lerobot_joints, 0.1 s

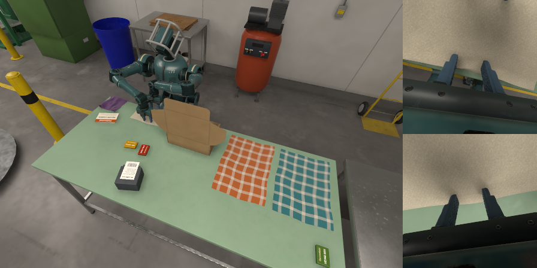R joints 102 10 -101 83 -73 85 67, 455 11 840, -7 -1 -100, -7 100 0, 44. L joints 108 15 -101 121 89 -80 110, 339 4 841, 23 2 -97, 6 -100 0, 44. Torso joints 245. Base. Camera 1314 737 1857, -64 -23 -74, -36 93 2
{"right_j1.pos": 102.1, "right_j2.pos": 9.9, "right_j3.pos": -101.1, "right_j4.pos": 82.8, "right_j5.pos": -73.4, "right_j6.pos": 84.5, "right_j7.pos": 66.8, "right_grip.pos": 40, "left_j1.pos": 108.1, "left_j2.pos": 14.8, "left_j3.pos": -100.7, "left_j4.pos": 121.5, "left_j5.pos": 89.3, "left_j6.pos": -80.4, "left_j7.pos": 109.6, "left_grip.pos": 40, "t1.pos": 245.1, "forward.pos": 0.0, "left.pos": 0.0, "turn_left.pos": 0.0}

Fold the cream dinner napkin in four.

{"right_j1.pos": 101.7, "right_j2.pos": 9.8, "right_j3.pos": -101.4, "right_j4.pos": 82.9, "right_j5.pos": -73.8, "right_j6.pos": 84.1, "right_j7.pos": 66.8, "right_grip.pos": 40, "left_j1.pos": 107.7, "left_j2.pos": 14.8, "left_j3.pos": -101.1, "left_j4.pos": 121.3, "left_j5.pos": 88.8, "left_j6.pos": -80.2, "left_j7.pos": 109.6, "left_grip.pos": 40, "t1.pos": 245.1, "forward.pos": 0.0, "left.pos": -0.2, "turn_left.pos": 0.0}
